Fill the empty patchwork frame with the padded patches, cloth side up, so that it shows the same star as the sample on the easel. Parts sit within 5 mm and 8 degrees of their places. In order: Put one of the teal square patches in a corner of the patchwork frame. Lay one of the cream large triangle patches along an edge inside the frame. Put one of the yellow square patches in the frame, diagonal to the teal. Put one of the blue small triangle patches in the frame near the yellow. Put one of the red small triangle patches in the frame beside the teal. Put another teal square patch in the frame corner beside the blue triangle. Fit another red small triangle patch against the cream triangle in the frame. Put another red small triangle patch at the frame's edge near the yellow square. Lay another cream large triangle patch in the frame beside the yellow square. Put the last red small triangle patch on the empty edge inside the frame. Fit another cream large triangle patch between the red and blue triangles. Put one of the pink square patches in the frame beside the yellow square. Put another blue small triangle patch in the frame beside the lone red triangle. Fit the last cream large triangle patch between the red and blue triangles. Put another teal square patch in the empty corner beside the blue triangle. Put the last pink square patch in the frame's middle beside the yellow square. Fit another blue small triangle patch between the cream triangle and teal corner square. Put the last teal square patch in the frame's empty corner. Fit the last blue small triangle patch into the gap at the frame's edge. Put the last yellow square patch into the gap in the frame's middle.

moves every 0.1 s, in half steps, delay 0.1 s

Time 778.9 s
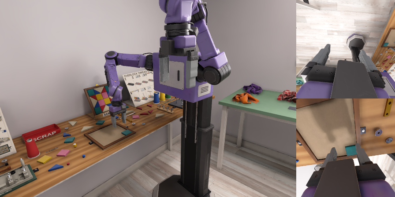C519 R447629503500600499573500569062e435535578 L520535379500600500440500580094e548478458

R368458560502504501500
R368458560
R367460561500504500500
R367464561500504500500
R365470560500504500500
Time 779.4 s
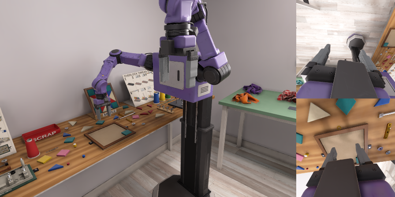C519 R421621515500600499574500567062e440534591 L520535379500600500440500580094e548478458

R364480562502506501500
R362488561
R362494561502504501500
R362498561502504501500
R361498563
